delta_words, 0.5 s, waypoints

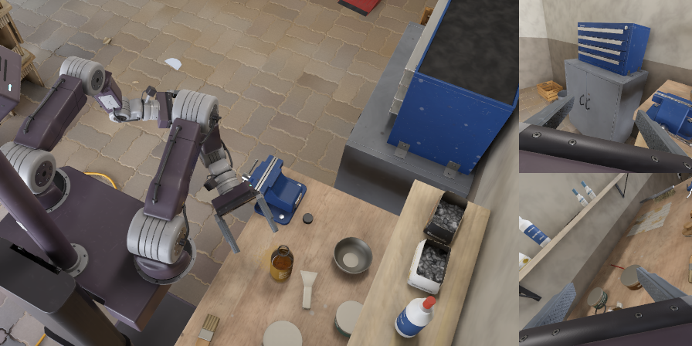R 4 1193 554, 46 31 -83, -84 45 -30, 110. L -176 1261 1046, 94 27 21, 18 13 -97, 110. Camera 1452, 1 84 54, 100 -1 0

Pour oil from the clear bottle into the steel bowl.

R left 6 down 84 away 38 tipnear 13 ccw 35 tipleft 13 L right 0
